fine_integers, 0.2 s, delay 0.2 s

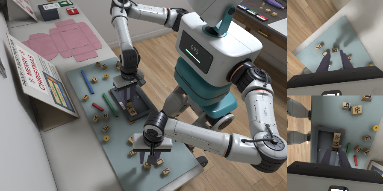R 426 -52 872, 0 0 -100, 100 5 0, 27. L 478 246 864, 0 0 -100, 90 -44 0, 40. Base. Camera 692 503 1626, -35 -56 -75, -88 47 7
42563,-5219,87178,21617,22791,54,2720,47783,24579,86400,26586,16679,-6,4021,0,0,0

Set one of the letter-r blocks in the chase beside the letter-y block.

42489,-5513,86270,21596,22811,59,2320,47780,24580,86103,26547,16739,-6,4021,-1,-4,-2
